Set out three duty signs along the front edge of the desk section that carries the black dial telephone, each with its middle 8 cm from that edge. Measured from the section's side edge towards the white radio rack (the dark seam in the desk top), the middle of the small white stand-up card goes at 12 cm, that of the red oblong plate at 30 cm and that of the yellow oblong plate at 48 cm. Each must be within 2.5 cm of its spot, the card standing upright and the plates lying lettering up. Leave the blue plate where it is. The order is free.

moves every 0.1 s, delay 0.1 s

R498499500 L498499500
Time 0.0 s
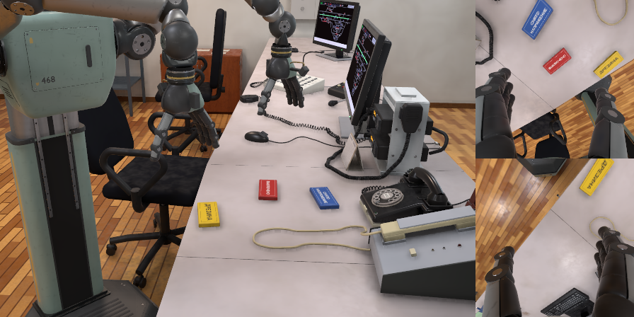C522 R470589495500600500576500565126t500425645i523574647m500574647r477574647e396505491 L532591587500600499425499434126t500576645i523426647m500426647r477426647e476480630

Le506506504
Le511514513
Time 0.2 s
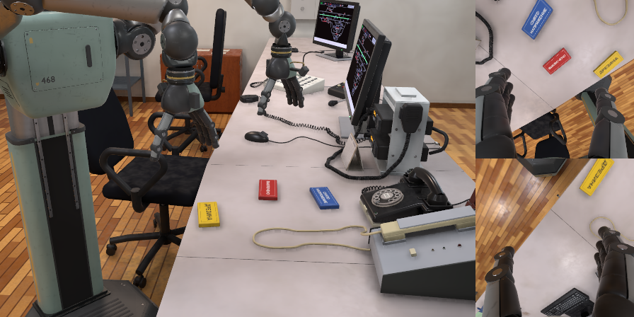C522 R470589495500600500576500566126t500425645i523574647m500574647r477574647e396505491 L532591587500600499425499434126t500576645i523426647m500426647r477426647e477481631

Le514520518
Le515523518
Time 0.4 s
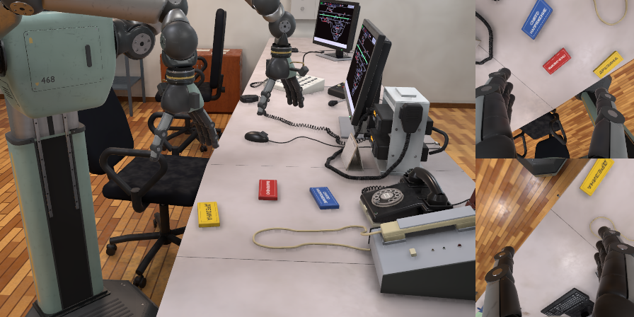C522 R470589495500600500576500566126t500425645i523574647m500574647r477574647e396505491 L532591587500600499425499434126t500576645i523426647m500426647r477426647e479485635

Le516524516
L498499499e516525514
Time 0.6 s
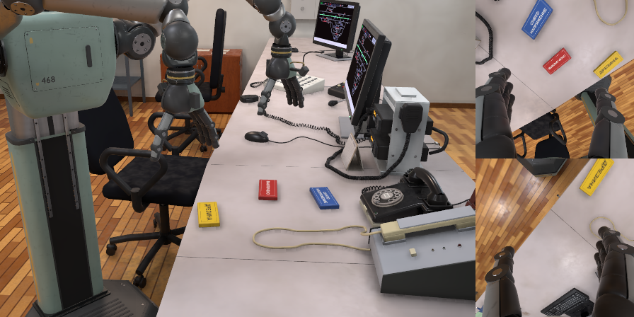C522 R470589495500600500576500566126t500425645i523574647m500574647r477574647e396505491 L532591587500600499425499434126t500576645i523426647m500426647r477426647e482490640

Lt500499500i500501500m500501500r500501500e515526512
R493500496 L495505499498497500500t500496500i500504500m500504500r500504500e512526514
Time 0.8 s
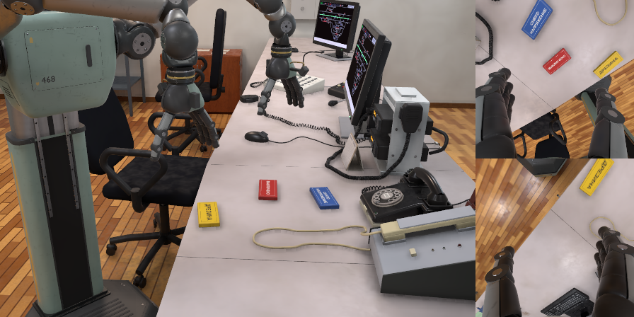C522 R470589495500600500576500566126t500425645i523574647m500574647r477574647e396505491 L532590587500600499425499434126t500576645i523426647m500426647r477426647e485496643

R486499492e490492493 L492512497494493500500t500492500i500508500m500508500r500508500
R478498487e482485489 L487521494490487499500t500490500i500510500m500510500r500510500
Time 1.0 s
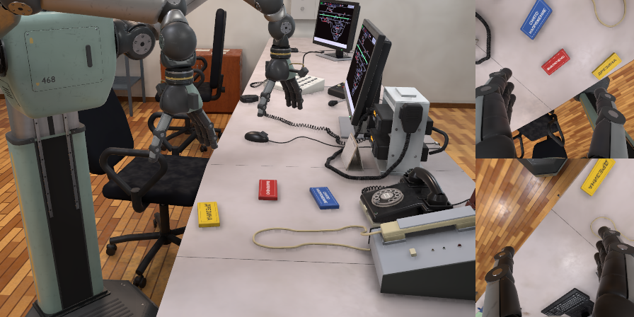C522 R468589493500600500575500566126t500425645i523574647m500574647r477574647e393503489 L531593586500600495428496430124t500572645i523430647m500430647r477430647e487501648

R471498483e477485485 L482528492486481498500t500489500i500511500m500511500r500511500
R471499482e477490482 L480530490485479498500t500491500i500511500m500511500r500511500e498549539
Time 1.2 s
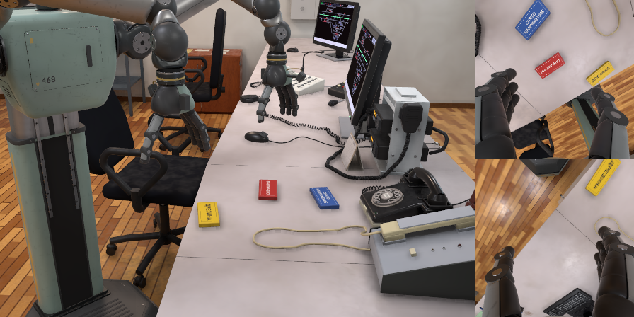C522 R462589490500600500576500566126t500425645i523574647m500574647r477574647e387500485 L527600584503599485439489422111t500566645i523437647m500437647r477437647e487511657

R474500484e480495483 L481528489487480497500t500492500i500511500m500511500r500511500e495540529
R475500483 L482528489489479496500t500494500i500511500m500511500r500511500e493527521
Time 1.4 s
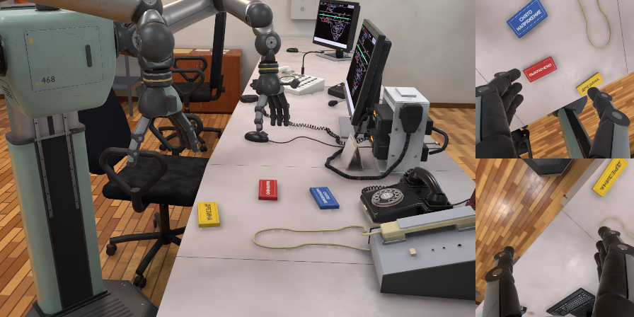C522 R456589486500600500575500566126t500425645i523574647m500574647r477574647e382498481 L524606581507597475451482415100t500561646i523443647m500443647r477443647e486520664

R473500481 L479531487489476495500t500494500i500510500m500510500r500510500e493515514
R470499480 L477532486490473494500t500493500i500504500m500504500r500504500
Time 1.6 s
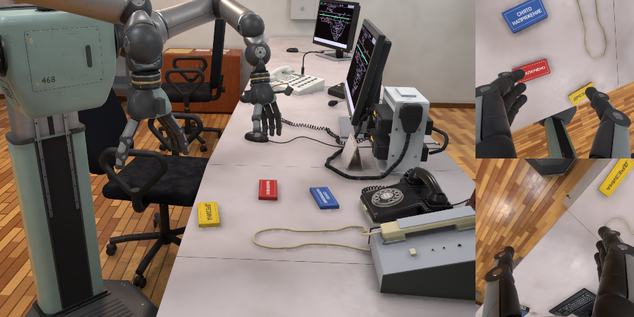C522 R451589482500600500576500565126t500425645i523574647m500574647r477574647e377497477 L520613578515594469466476409091t500558646i523450647m500450647r477450647e484524667

R469499480 L475531486491472494500t500492499i500504500m500504500r500504500
R471499482 L474530485493471494500t500496500i500500499m500500499r500500499
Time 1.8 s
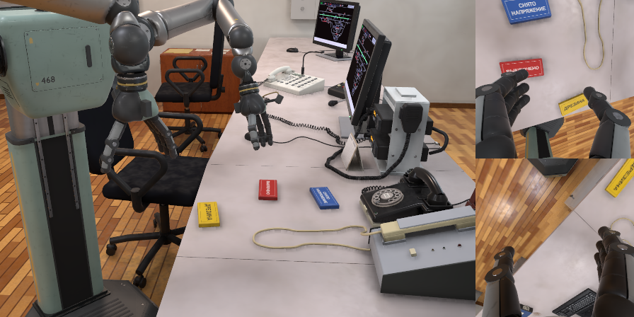C522 R444589478500600500576500565126t500425645i523574647m500574647r477574647e371497473 L514620575526591467485470406085t500554646i523452647m500452647r477452647e486528667

R480499488 L478526487495474495500t500494500i500506500m500506500r500506500
R487500491 L481523489497475496500t500501500i500501500m500501500r500501500e518586479
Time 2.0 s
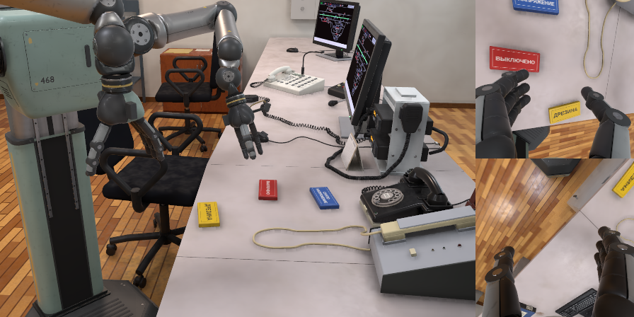C522 R440589475500600500576500566126t500425645i523574647m500574647r477574647e368497472 L511624572533589469500467406082t500552645i523453646m500453646r477453646e488533666

R492500495 L486516491498481497500t500498499e512575471
R495499498 L491508492499489498500t500496500i500501500m500501500r500501500e509544474
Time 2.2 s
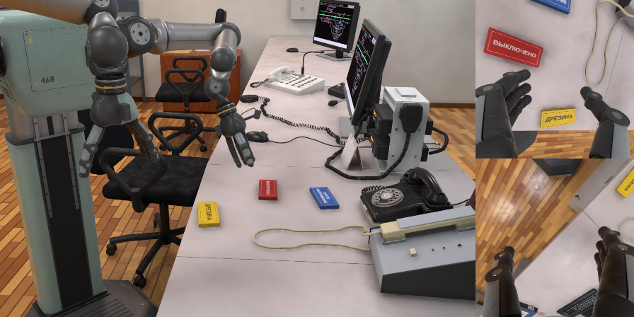C522 R438589474500600500575500566126t500425645i523574647m500574647r477574647e365497470 L507630570541587474518464408080t500551645i523454647m500454647r477454647e492557660

L494504496501493499500t500485499i500507500m500507500r500507500e509520480
L495503497501495499500t500498500i500499500m500499500r500499500e509507481
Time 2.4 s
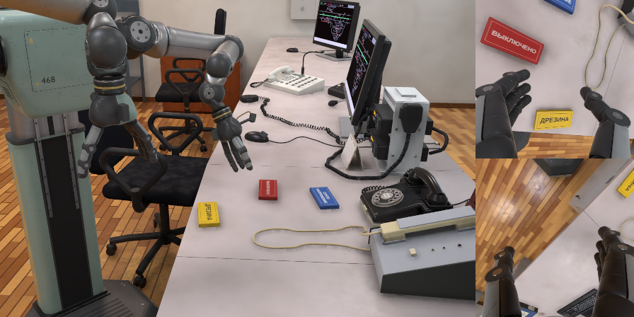C522 R438589473500600500575500566126t500425645i523574647m500574647r477574647e365496470 L506631569543587476522464409075t500548645i523456647m500456647r477456647e494561656

L494503496500495500500i500498500m500498500r500498500e511496483
L496503498500495500500e510490483
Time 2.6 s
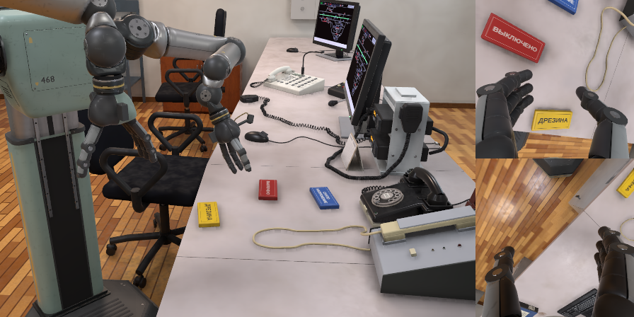C522 R437589473500600500576500565126t500425645i523574647m500574647r477574647e365496470 L505631568544587477524464410070t500544645i523457647m500457647r477457647e495561654

L496503498500495500500e510487482
L494503498500495500500e510488480
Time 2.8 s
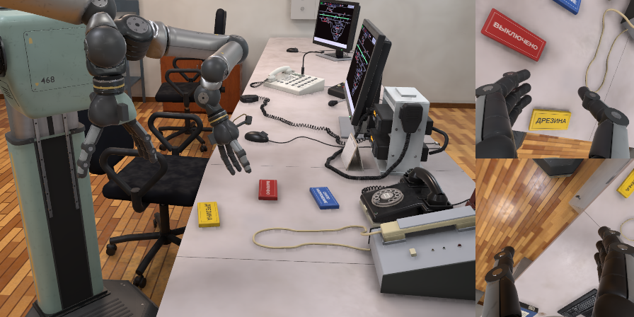C522 R438589473500600500576500566126t500425645i523574647m500574647r477574647e365497470 L504633567545587479529464411076t500548645i523454647m500454647r477454647e498557648

R498500500 L495502499501495500500e511487479
L495503498501495500500e511486477
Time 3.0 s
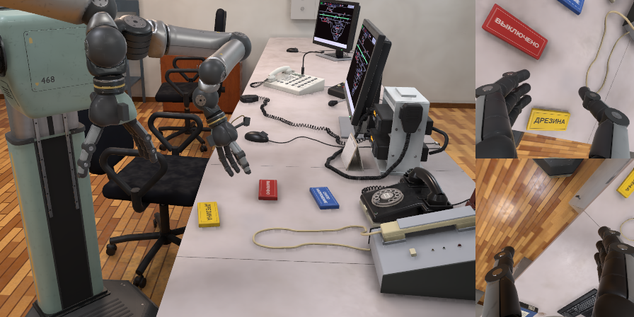C522 R438589473500600500576500566126t500425645i523574647m500574647r477574647e365497470 L503633567545587481532464412076t500548645i523454647m500454647r477454647e500555644

L495503497500495500500e509486478
L495503497500495500500e508485476
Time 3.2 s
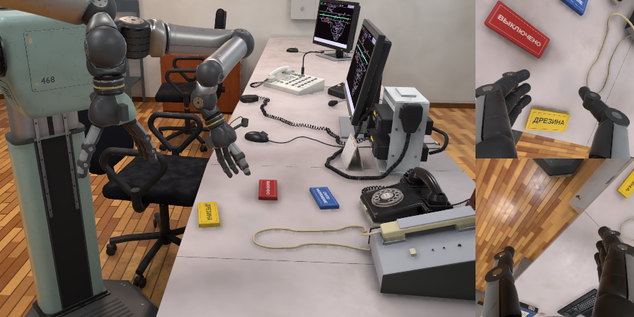C522 R437589473500600500576500566126t500425645i523574647m500574647r477574647e365497470 L503634566546587482534464413076t500548645i523454647m500454647r477454647e502553642

L492505495501491500500e514478457
L489508493501485501500e513472437
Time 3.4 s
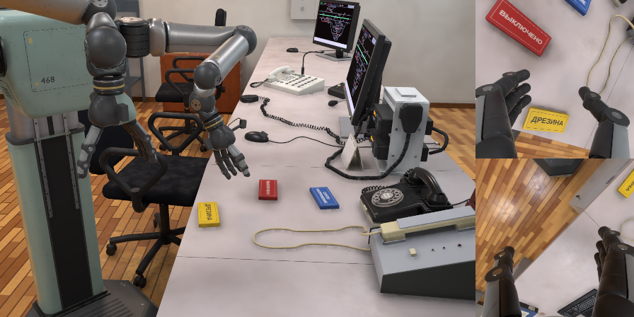C522 R437589473500600500576500566126t500425645i523574647m500574647r477574647e365497470 L502635566547587484539464415077t500548645i523454647m500454647r477454647e503550637

L488509491501483501500e509474431
L486510490501480503500e502479433
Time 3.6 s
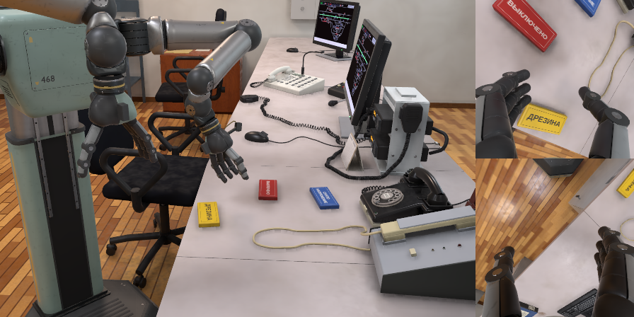C522 R437589473499600500576500566126t500425645i523574647m500574647r477574647e365497470 L499638563547588492551465422077t500548645i523454647m500454647r477454647e507541617

L483510488501476505500e497484438
L481509487500474507500e494485449
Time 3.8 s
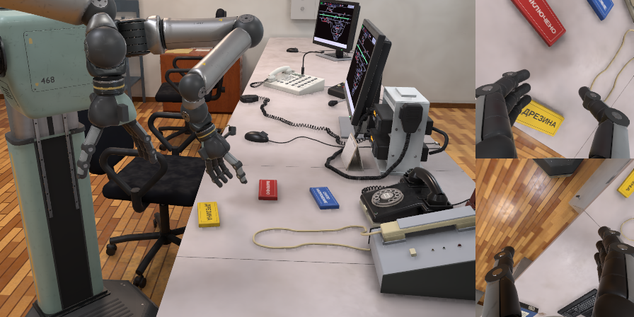C522 R437589473500600500576500566126t500425645i523574647m500574647r477574647e365497470 L495640561545590501566468432077t500548645i523454647m500454647r477454647e506537603

L481508486499474509500e495492468
L483507487498475511500e498502488
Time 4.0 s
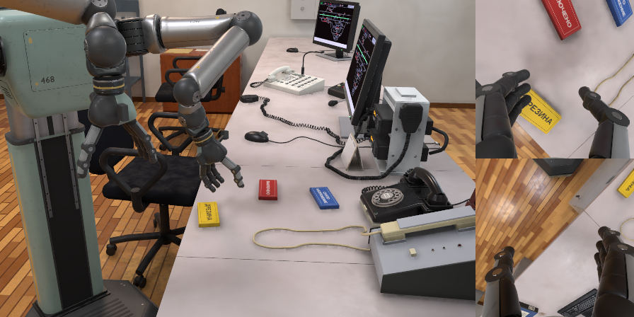C522 R437589473500600500576500566126t500425645i523574647m500574647r477574647e365496470 L492642559540591506576471442077t500548645i523454647m500454647r477454647e505536598

L484506488496476512500e501506502
L485503489494476513500e502504510
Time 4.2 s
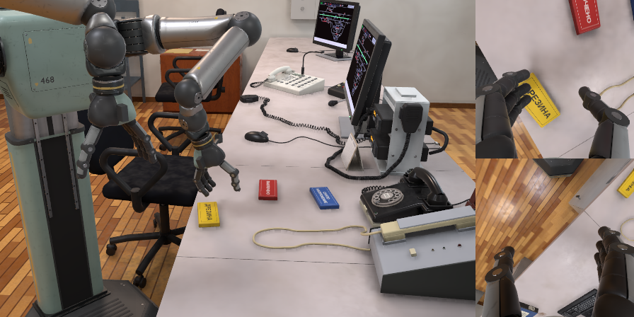C522 R437589473500600500576500566126t500425645i523574647m500574647r477574647e365497470 L488644555528595512590479463077t500548645i523454647m500454647r477454647e505536595

L485502489493477513500
L486501490492478512500
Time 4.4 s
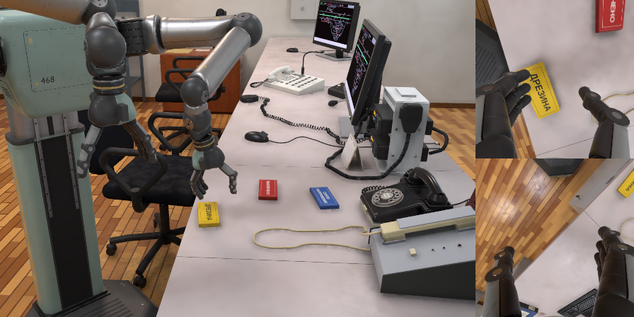C522 R437589473500600500576500566126t500425645i523574647m500574647r477574647e365496470 L484645553516598511597486481077t500548645i523454647m500454647r477454647e506537598

L487501491491478511500
L489500493491482508500
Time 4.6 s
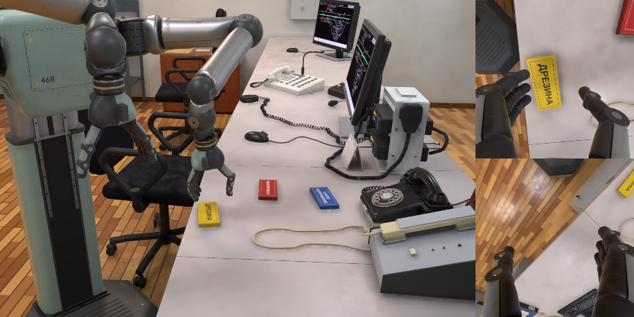C522 R437589473500600500576500566126t500425645i523574647m500574647r477574647e365496470 L481645551506600506600494498077t500548645i523454647m500454647r477454647e506539603

L492500496493488505500
L494499498496493503500
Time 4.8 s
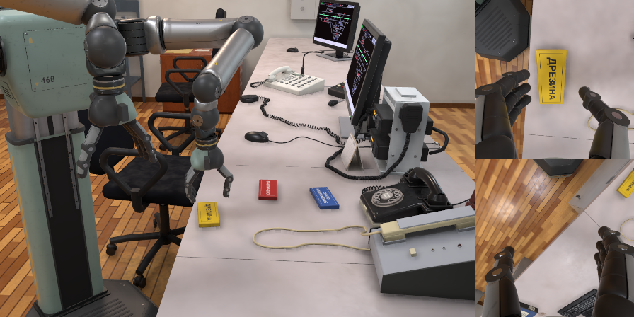C522 R437589473500600500576500566126t500425645i523574647m500574647r477574647e365496470 L480645549501600501600499508077t500548645i523454647m500454647r477454647e507540607

L497499499
hold
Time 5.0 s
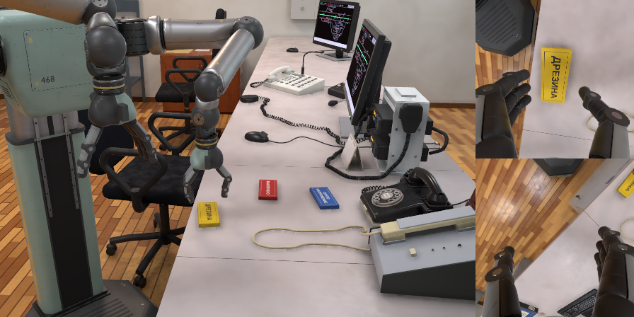C522 R437589473500600500576500566126t500425645i523574647m500574647r477574647e365496470 L479645549500600500599500511077t500548645i523454647m500454647r477454647e507540608

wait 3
R498499501
R497498501 L498498501
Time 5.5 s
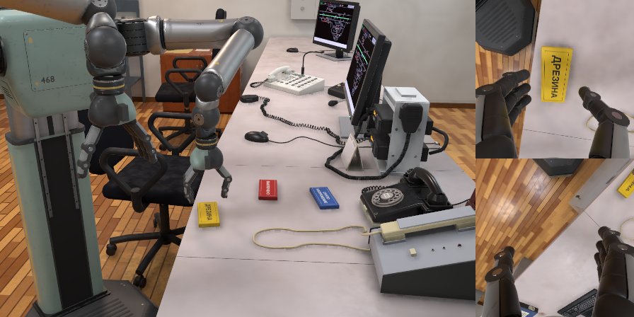C522 R437589473500600500576500566126t500425645i523574647m500574647r477574647e365496470 L479645549500600500599500510077t500548645i523454647m500454647r477454647e507540608

hold
L498499500
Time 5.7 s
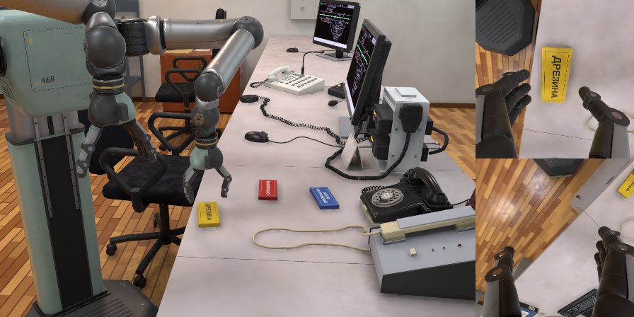C522 R437589473500600500576500566126t500425645i523574647m500574647r477574647e364496470 L479645549500600500599500510077t500548645i523454647m500454647r477454647e507540609

hold
hold
L499507499
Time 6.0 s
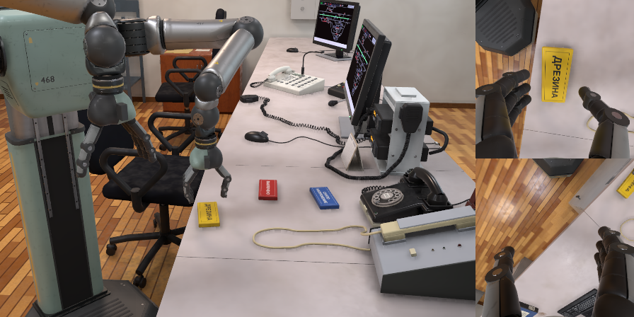C522 R437589473500600500576500566126t500425645i523574647m500574647r477574647e364496470 L479645549500600500599500510077t500548645i523454647m500454647r477454647e507540608

L500515499
L500520498
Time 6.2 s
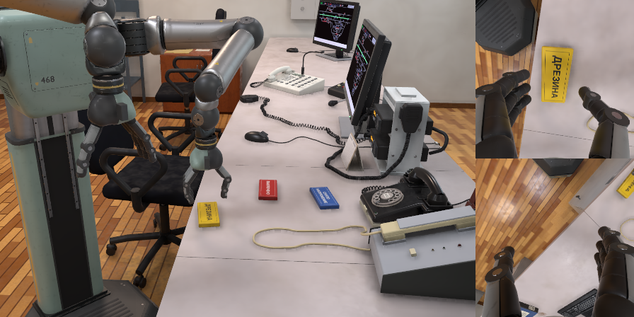C522 R437589473500600500576500566126t500425645i523574647m500574647r477574647e364496470 L479647549500600500599500510077t500548645i523454647m500454647r477454647e507542607

L499523499
L499520499
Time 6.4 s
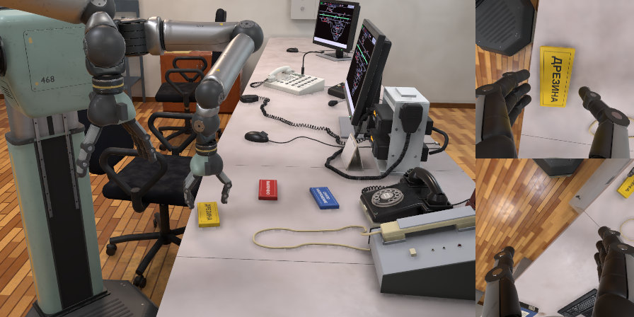C522 R437589473500600500576500566126t500425645i523574647m500574647r477574647e364496470 L479651548500600500599500510077t500548645i523454647m500454647r477454647e507544607

L500515499
L499508499
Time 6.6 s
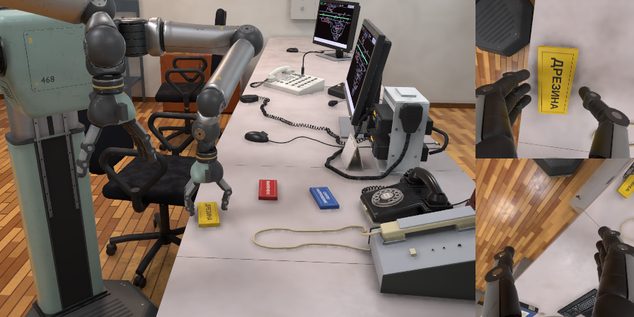C522 R437589473500600500576500566126t500425645i523574647m500574647r477574647e364496470 L479656548500600500599500510077t500548645i523454647m500454647r477454647e507546605

L499502500
hold
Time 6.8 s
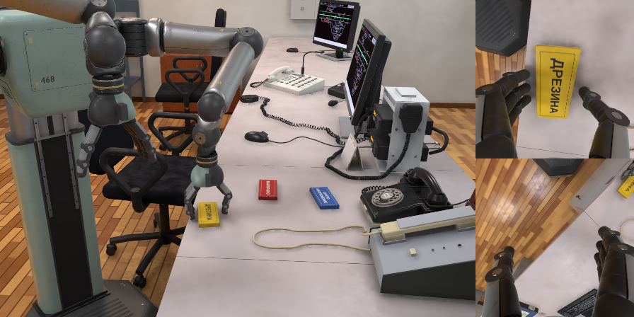C522 R437589473500600500576500566126t500425645i523574647m500574647r477574647e364496470 L479658548500600500599500510077t500548645i523454647m500454647r477454647e507548605

hold
Lt500496500i500503500m500503500r500503500
Lt500493500i500507500m500507500r500507500
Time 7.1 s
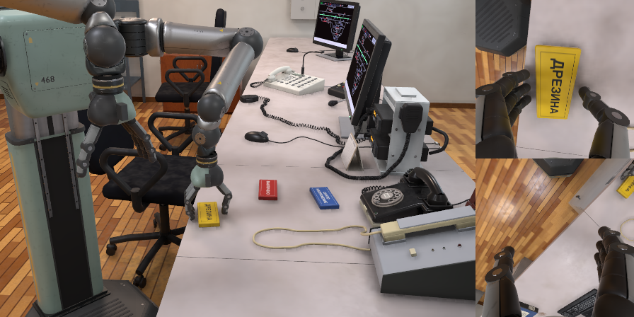C522 R437589473500600500576500566126t500425645i523574647m500574647r477574647e364496470 L479658548500600500599500510076t500548645i523454647m500454647r477454647e507548605

Lt500490500i500510500m500510500r500510500
Lt500489500i500511500m500511500r500511500
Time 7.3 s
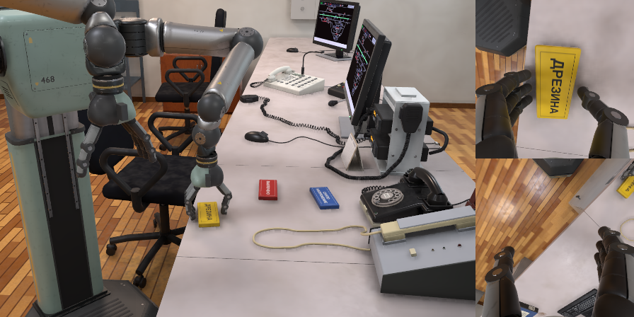C522 R437589473500600500576500566126t500425645i523574647m500574647r477574647e364496470 L479658548500600500599500510069t500544645i523458647m500458647r477458647e507548605

Lt500497500i500502500m500502500r500502500
Li500501500m500501500r500501500
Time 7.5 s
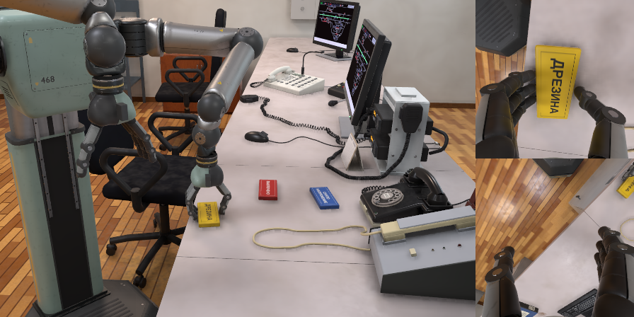C522 R437589473500600500576500566126t500425645i523574647m500574647r477574647e364496470 L479658548500600500599500510059t500540645i523463647m500463647r477463647e507548605

Lt500497500i500501500m500501500r500501500
Lt500491499i500505500m500505500r500505500
Lt500486498i500508499m500508499r500508499
Lt500486497
L499496500t500486497i500508499m500508499r500508499
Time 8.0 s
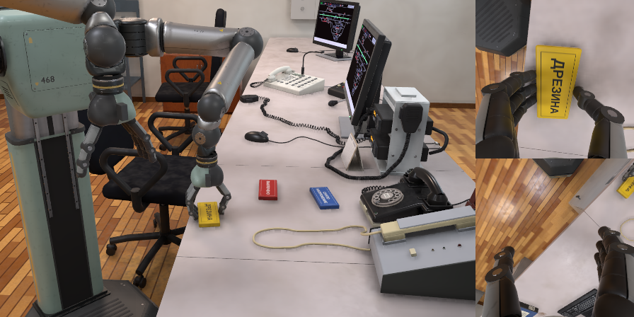C522 R437589473500600500576500566126t500425645i523574647m500574647r477574647e364496470 L479658548500600500599500510056t500538645i523464647m500464647r477464647e507548605

L499491500i500508499e500493498
L499484500m500508499r500508499
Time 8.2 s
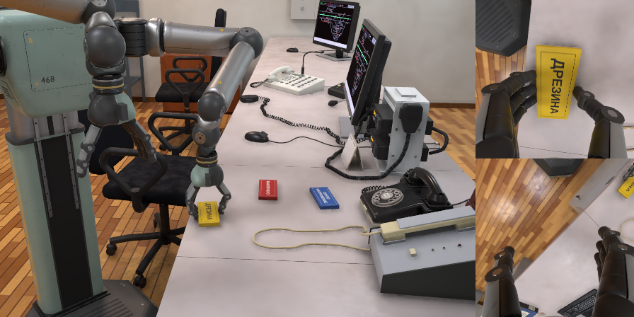C522 R437589473500600500576500566126t500425645i523574647m500574647r477574647e364496470 L479657548500600500599500510055t500537645i523464647m500464647r477464647e507548605

L499480500
L498480500
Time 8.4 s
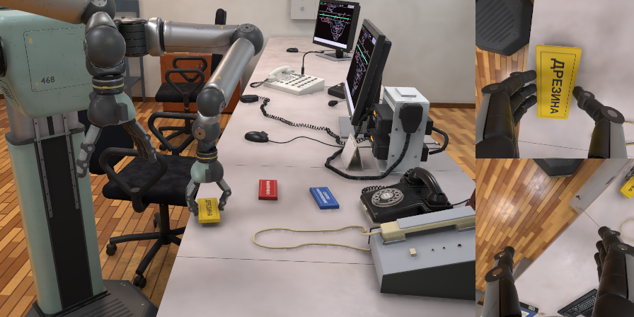C522 R437589473500600500576500566126t500425645i523574647m500574647r477574647e364496470 L479652548500600500599500510055t500537645i523464647m500464647r477464647e507544606

L499484500
L499490500
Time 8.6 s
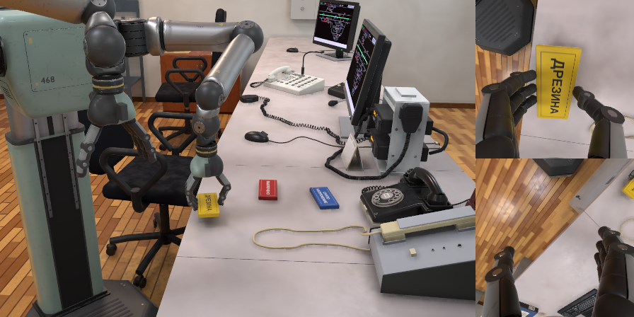C522 R437589473500600500576500566126t500425645i523574647m500574647r477574647e364496470 L479649548500600500599500510055t500537645i523464647m500464647r477465647e507542607

hold
hold
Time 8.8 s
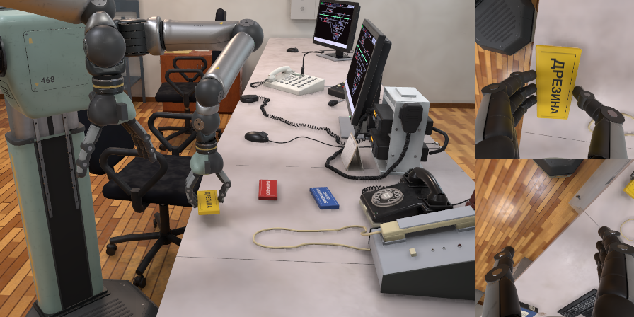C522 R437589473500600500576500566126t500425645i523574647m500574647r477574647e364496470 L479648548500600500599500510055t500537645i523464647m500464647r477465647e507542607

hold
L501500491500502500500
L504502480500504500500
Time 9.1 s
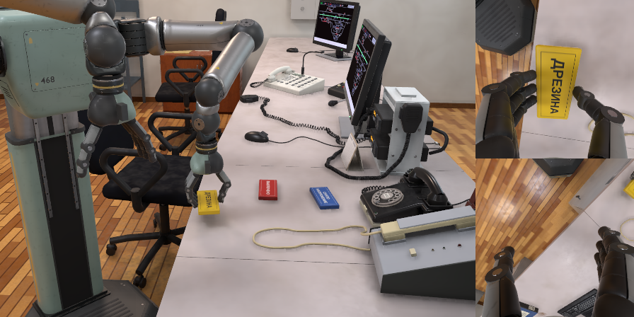C522 R437589473500600500576500566126t500425645i523574647m500574647r477574647e364496470 L479648547500600500599500510055t500537645i523464647m500464647r477465647e507542605

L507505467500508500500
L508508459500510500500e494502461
